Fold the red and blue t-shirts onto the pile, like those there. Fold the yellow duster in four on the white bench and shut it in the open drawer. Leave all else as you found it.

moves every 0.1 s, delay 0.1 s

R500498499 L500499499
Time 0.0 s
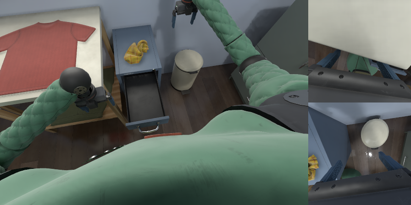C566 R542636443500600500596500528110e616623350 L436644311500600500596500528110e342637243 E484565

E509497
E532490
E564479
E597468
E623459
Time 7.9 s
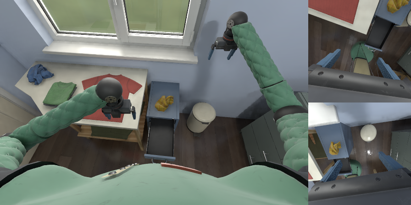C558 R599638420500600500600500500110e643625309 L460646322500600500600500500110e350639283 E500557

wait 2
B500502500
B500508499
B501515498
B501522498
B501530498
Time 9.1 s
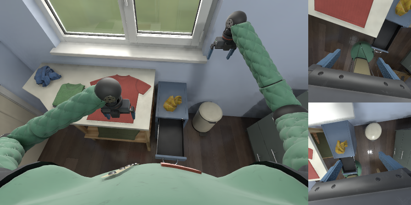C558 R598638420500600500600500500110e640625309 L459646322500600500600500500110e347639283 E500557

B503560495
B503560495
B503562495
B503560495
B504561495
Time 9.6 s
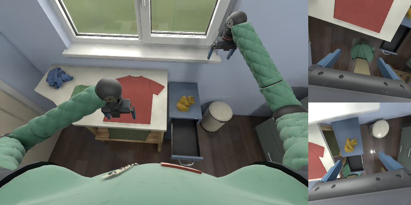C558 R599638420500600500600500500110e643625309 L460646322500600500600500500110e350639283 E500557

B503558495
B503555495
B503551496
B502545497
B502540497
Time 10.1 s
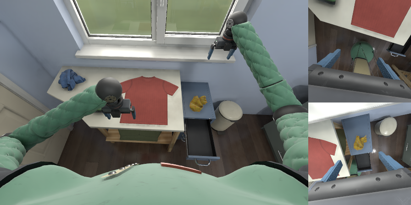C558 R599638420500600500600500500110e644625309 L460646322500600500600500500110e351639283 E500557

B502533497
B501527497
B501519498
B501512499
hold
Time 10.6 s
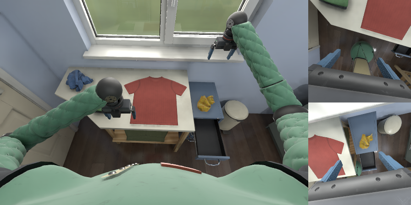C558 R599638420500600500600500500110e644625309 L460646322500600500600500500110e352639284 E500557

hold
R500499497 L501499500
R489498492500497500500e504491504 L499499505500503500500e492487510
R475498486500494500494e513481504 L496499512500506500494e486476519
R464499480500492500500e517476504 L493500519500508500500e484470522
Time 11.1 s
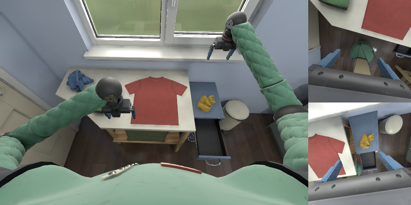C558 R596638418500600500600500502110e644624309 L459646323500600500600500499110e348637285 E500557

R455501474500490500496e516474506 L492501523500510500490e485468522
R453501472500490500500e514472509 L493501525500511499500e486468521
R454502472500489501496e509474512 L494501526500512499496e489471520
R456504473500489501500e498489511 L494502524500512500500e494481515
R456505474500489501496e488504511 L494503524500511500496
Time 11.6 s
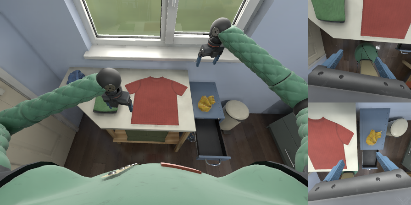C558 R575639406501600500598499520096e654609311 L457647336500600500598500479096e341620296 E500557

R456506474500489501500 L494505525500511500500
R457507475500489501496 L494505525501511500496
R459508477500489500500e482510512 L495505524501511500500
R459509477499489500496e486498517 L495506524500512500496
R461509478499490500500e487497517 L495508524500512500500
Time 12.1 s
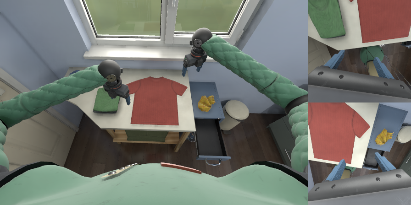C558 R551644392500600500592499540088e648613315 L454651350500600500591500458088e340616300 E500557

R462510479500490501496e482506514 L495508524501511500496
R462511478500489501500 L496508524501511500500
R464511479500489500496 L496508523500511500496
R464513480500489500500 L497509523500511500500
R466513481500489500496 L497510523501511500496
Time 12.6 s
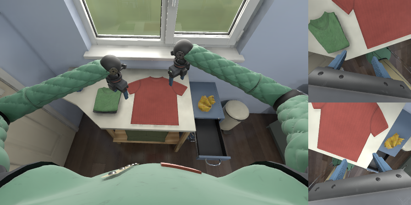C558 R528651380500600500580500560076e637617323 L451656366500600499578500438076e342613304 E500557

R467514482500489500500 L497511523501511500500
R466515482500489501496 L497511524500512500496
R468515483500490501500 L497511523500511500500
R469516483500490500496 L497512522501511500496
R468516483500489500500 L498513522501512500500
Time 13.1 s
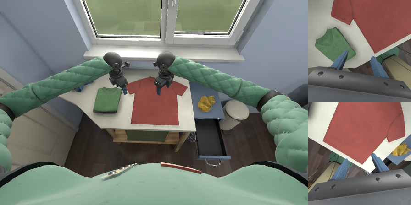C558 R511659371500600500568500574068e627622326 L449663378500600499564500424068e345613308 E500557

R470517485500489501496 L498513522500511500496
R471517486500489501500 L498513523500511500500
R472517486500489500496 L498514523501511500496
R472518486501489500500 L499515523501512500500
R473518488501490500496 L499515522501512500497
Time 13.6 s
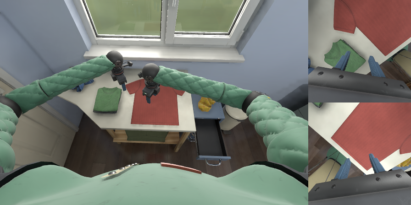C558 R494669363500600500550500586056e614629329 L448671391500600500546500411056e349613312 E500557

R473518488500490501500 L498514522501511500500
R474519488500489501497 L498515521500511500496
R475520489500489500500e477504507 L499517521500511500500
R475521490500489500500 L500518522501511500500
R477524491500490500500 L499522522501510500500e517503514
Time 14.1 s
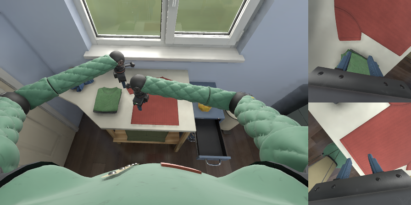C558 R477682357500600500530500595049e599633333 L446682405500600500523499403049e356615318 E500557

R478528491500491501496 L499527521500509500496
R479533492501491501500 L499532521500509500500
R480536493501491500500 L500535521501509500500
R482535493500491500500 L500535519501509501500
R485532494500492501497 L500532516501508501497
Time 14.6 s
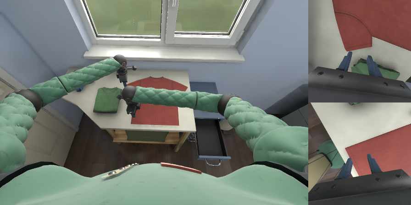C558 R466698353500600500514500599045e590638332 L446698416500600499507499400045e363617323 E500557

R488525496500494501500 L500526513501506500500
R492518497501496500500 L500518509501504500500
R496509497501498500500 L500509504
L501501500501501500500
L501498499
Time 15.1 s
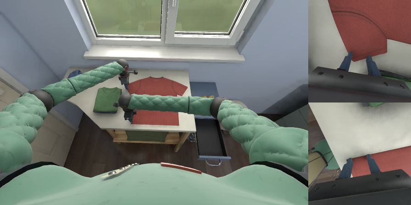C558 R460711351500600500504500600042e584641330 L445711422500600500497500400042e371621325 E500557

hold
hold
hold
L501498499
R501497499 L502497498
hold
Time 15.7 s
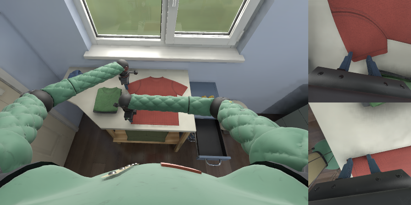C558 R460711351500600500504500600042e584641330 L445711423500600500496500400042e371621325 E500557

hold
L500498499
R500499499
R500500499
L501499499
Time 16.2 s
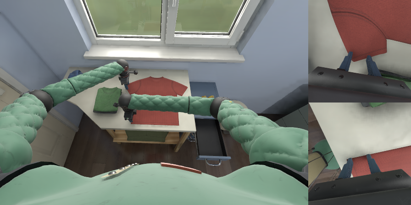C558 R460711351500600500504500600042e584641330 L445711422500600500496500400042e371621325 E500557

R501501499 L501500499
R501501499
R501501499 L501499499
R501501499 L501499499
R501501499500500500495 L501500499500500500495
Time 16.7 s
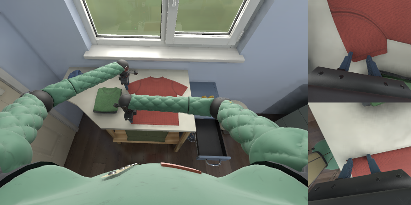C558 R460712351500600500504500600042e584642330 L445711422500600500496500400042e371621325 E500557

R501501499
R501500499500500500493 L501499499500500500493
R501500499500500500504 L501499499500500500490
hold
R501500499 L500499499500500500510
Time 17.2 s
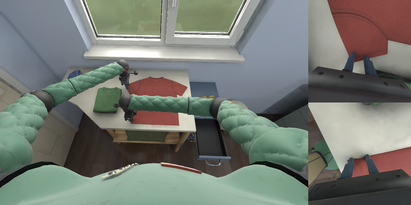C558 R460713351500600500504500600036e583642330 L446712423500600500496500400027e371622325 E500557

R501501499
hold
R501501499 L501499499
hold
L501500499
hold
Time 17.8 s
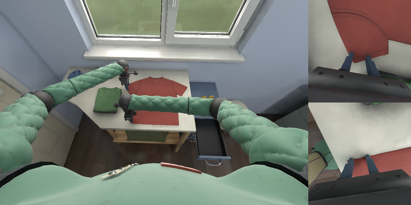C558 R460713352500600500504500600036e583642330 L445712423500600500496500400037e371622326 E500557

R501501499500500501494 L501499499500500501493
L501500499
hold
hold
R501501499500500500495 L500500499500500500495
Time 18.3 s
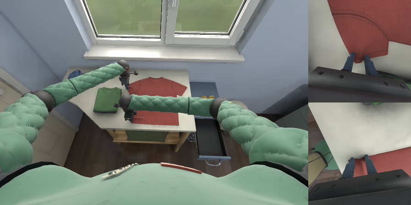C558 R460713352500600500504500600031e583642330 L446713423499600500496500400030e372622326 E500557

hold
hold
hold
R501501499500500500494 L500500499500500500495
hold
hold
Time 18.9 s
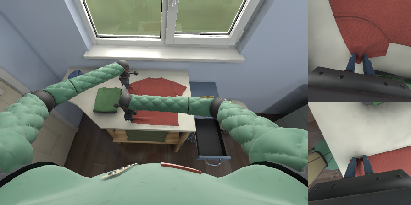C558 R460713352500600500504500600020e583642330 L445713423500600499496499400021e372622326 E500557

hold
R501501499500500500494 L500500499501500500494
hold
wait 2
R501501499500500500495 L500500499500499500495
hold
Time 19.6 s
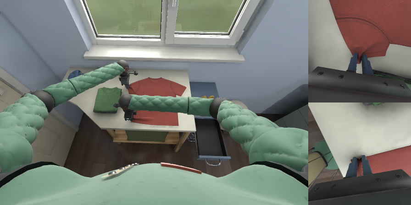C558 R460713352500600500503500600015e583642330 L445713423500600500496500400015e371622326 E500557

hold
hold
R501501499501500501497 L501500499500500500497
L501500499500500500497
R502502499500500500500
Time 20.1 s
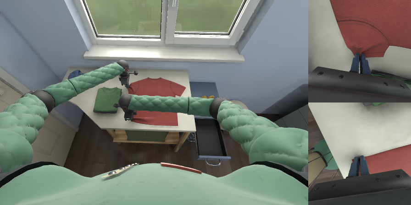C558 R460713352500600501503500600006e583642330 L446713423500600500497500400005e372622326 E500557

hold
R501501499 L500501499500500501495
hold
R502501499500500500495 L500500499
hold
hold
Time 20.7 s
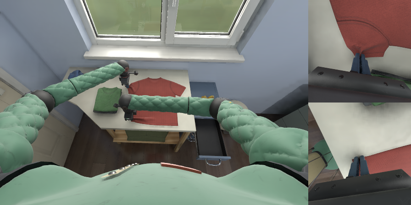C558 R460713352500600500503500600006e583642330 L445713423500600500497500400004e372622326 E500557

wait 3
R501502499
hold
R501501499
hold
hold
R502497499500501503500 L501492499501500502500
R503493499500501505500 L503484499501500505500
R504487499500500507500 L506475499501501507500
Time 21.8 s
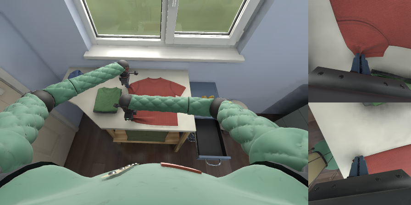C558 R460712352499600500504500600003e584642329 L446712423499600500497500400004e372622326 E500557

R505483499500500509500 L510470499501501509500
R508484498500500510500 L513470498500500510500
R508485498501500509500 L516473498500500510500
R509487499501500509500 L519476498500500509500
R510489498500500509500 L522478499500500509500
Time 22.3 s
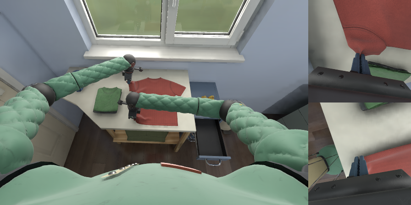C558 R463705351483599501504500600003e595642326 L451698422483598501496501400004e374617332 E500557

R512489498500500508500 L524480498500500509500
R513490499500500508500 L526482498501500509500
R513492499500500508500 L526485498501500509500
R514492499501500508500 L528488498500500508500
R514493498501500508500 L528489498500500508500e535496518
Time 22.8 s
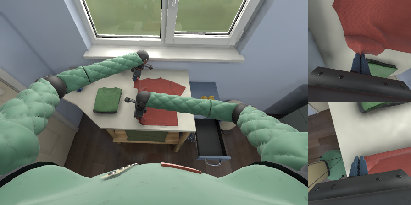C558 R469700351468595501504500600003e609641320 L464688421466594502496501400004e386614341 E500557

R514495498500500508500 L529491498501500508500e537496518
R514497498500500508500 L529494498501500508500
R514499499500500508500 L529496498500500508500
R513499498500500507500 L526499498500500508500
R511498499501500506500 L523500498501500507500
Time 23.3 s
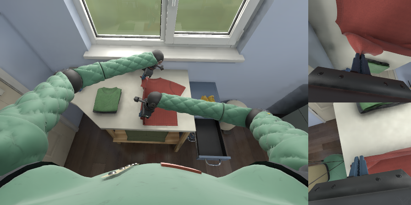C558 R476698351454589502504500600003e621640312 L479685421452588502496500400004e403612348 E500557

R509499499501500505500 L518501498501500505500
R506500498500500504500 L513501498500500503500
L506500498
hold
hold
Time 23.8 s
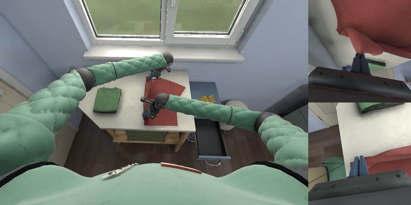C558 R480698351446584502504500600003e628639307 L488686421445583502496500400004e414613351 E500557

hold
hold
hold
R499500498
R498500498 L498499499
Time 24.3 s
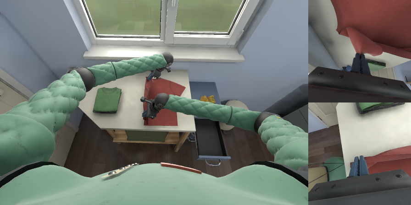C558 R481698351446584502504500600003e628639307 L488686421445583502496500400004e414613351 E500557

hold
hold
hold
hold
hold
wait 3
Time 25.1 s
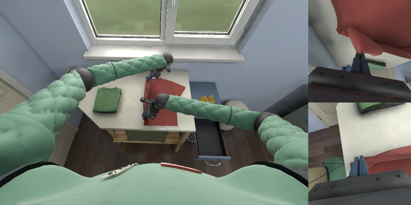C558 R480698350446584502504500600003e628639307 L488686421445583502496500400004e414613351 E500557

hold
R496498499504502499500 L496497499500500501500
R494498499508504499500 L493496499
R492498498512507499500 L490495499500500501500
R490497498515509498500 L488495499500500502500
R490497499516510498500 L488495500501500502500
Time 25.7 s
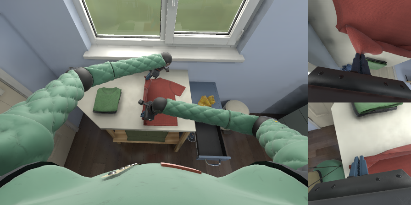C558 R478698350449584518512487598003e626643304 L484685421443582502496500400004e412612351 E500557

R490497499516510499500 L488495500501500502500
R491498499517510499500 L489495500500500502500e501492505
R492498498517510498500 L490495500500500502500e502488507
R493498498517510498500 L491495500500500502500e502488506
R492498498517510498500 L492496499500500502500e503490506
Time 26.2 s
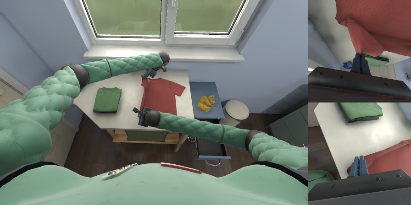C558 R473697351457575551528458586003e619655292 L479683421440580503496500400004e409609352 E500557

R494499498516510500500 L492496499500500502500e504490507
R494499498515510503500 L493497499500499502500e505491506
R495500498515511505500 L493497500e504491505
R495500498515511506500e483517473 L494497499500500501500e504491505
R495500498515511506500e482516475 L494498499500500502500e505491505
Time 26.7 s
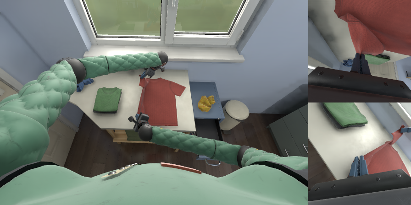C558 R470697350467555577545438564003e610666276 L475682422437578502497500400004e408603355 E500557

R495499498515511506500 L494497499500500502500e506491506
R496500498515511506500 L495497499500500502500e505491505
R497500498514511506500 L495498499500500502500e507492505
R498500498514511506500 L496497500500500502500e507491505
R498499498514510507500 Le508492505
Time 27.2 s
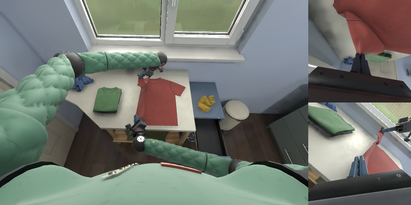C558 R469697350480529594563430535003e600674262 L472681422434575502497500400004e407597358 E500557

R499500498511508510500 L499498499500500501500e509493505
R500499497507507513500 L500497499500500502500e510492505
R502499498504505516500 L501497499
R502498499503504518500 L501497499500500501500
R502498498502503518500 L501497499500500502500e508497502
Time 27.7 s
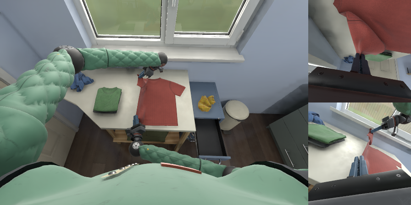C558 R469697350489510599583447514003e592678254 L472681422432573502497500400004e409592360 E500557

R503497498502503518500 L501497499e511493505
R504497498502503518500 L501497499501500501500e510492505
R505497498502503518500 L501497499500500501500e510494504
R505498498502503516500 L502497499500500501500e510498503
R504498499502502515500
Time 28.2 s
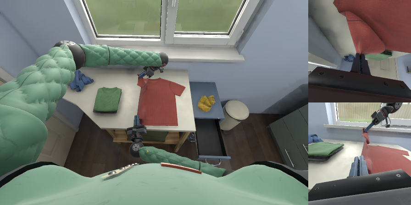C558 R471696349492504600596475508003e592678251 L473680422430571502497500400004e412588362 E500557

R503498499502502512500 L501498499500500501500
R503498498501501508500e499499503 L502498499
R502498498500500505500
R501498499500500502500
L500498499
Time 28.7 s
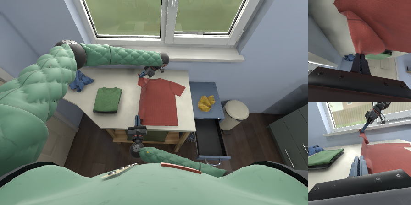C558 R472696349494501600599491506003e592678250 L473680422429571502497500400004e413587362 E500557

hold
hold
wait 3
R503499499500501504500 L503499499501500501500
R505499499500501509500 L507499499
R508500498500501513500 L511499498500500501500e520496505
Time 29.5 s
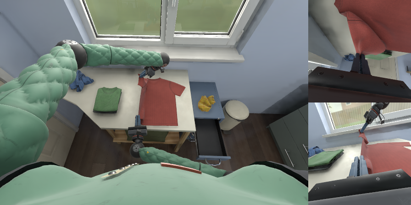C558 R473696349495501600600496505003e592678250 L474680422429570503497500400004e414587362 E500557

R510501498501502516500 L513500499500500502500e526490507
R510501499501502517500 L515501499e526497505
R510501499500502517500 L515502499501500501500
R509502498500502518500 L515503499501500501500
R508502498500502518500 L514504499500500502500
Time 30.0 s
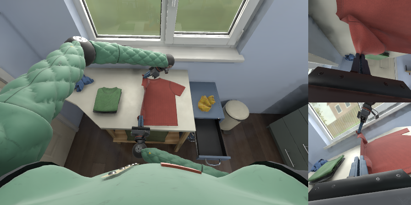C558 R478697349498499600596526502003e593678247 L482681422427568503497501400004e423585365 E500557

R508502498500502517500e502499500 L515505498
R509503499500502517500 L515505498501501502500
R509504499500502517500 L515507498501501502500
R508504498500502518500 L516509498500500502500
R507504498499502517500 L515511499500500502500
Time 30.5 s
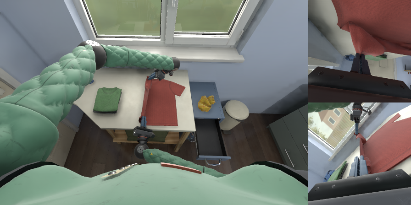C558 R483700349502499600582557498003e594678244 L490686421424565503497500400004e433589364 E500557

R507505498499502517500 L515512499501500503500
R506505499499502516500 L514513498
R506505499499501514500 L512513498501501502500
R504504499499501511500e502500502 L509510499
R503503498500501508500 L507507499500500501500
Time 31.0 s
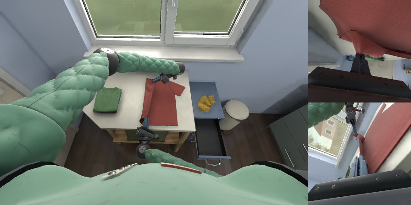C558 R486703349505502600562579495003e595678241 L498693421421562503496501400004e446596362 E500557

R501501499 L503503499
R499500499500500501500
hold
hold
hold
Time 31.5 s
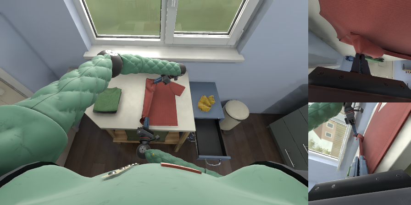C558 R487704349506503600557582495003e595678241 L499695421421561503497501400004e450598361 E500557

hold
R501501499500500503500 L499502499
R501503498501500506500 L497506499500500501500
R502505498501499509500 L496510499500500502500
R503506498502499511500 L496513499500500502500
R503507498502499511500 L495513499500501502500e516510494
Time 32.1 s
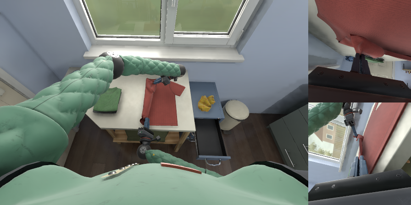C558 R488705349505502600550586495003e596678241 L499698421420560503497500400004e451600360 E500557

R501506498501499510500 L495510499
R501504498501499508500 L497507499500500501500
R501503498501500505500 L497506499
R501502498500500503500 L498503499
R500502498
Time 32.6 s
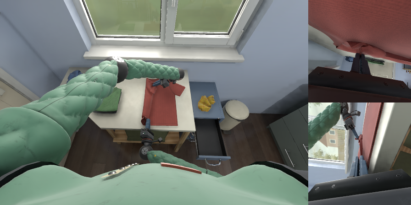C558 R489708349504500600535594499003e597678241 L497704422418558503497500400004e455603358 E500557

hold
R500502498500500499500
L499498499500500500515
R499501498 L499498499500500500505
R499500498 L499499499500500500515
R499499498 L500499499
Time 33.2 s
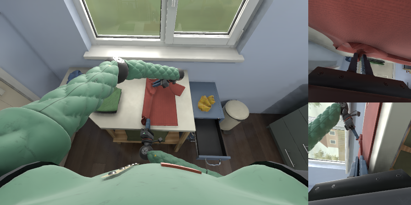C558 R489708349503500600534594498003e597678241 L497704422418558503497500400018e455604358 E500557

R499498498 L501498498501500500522
R499497498 L502498498
L503498498500500500506
R498498499 L505498498
L508497499
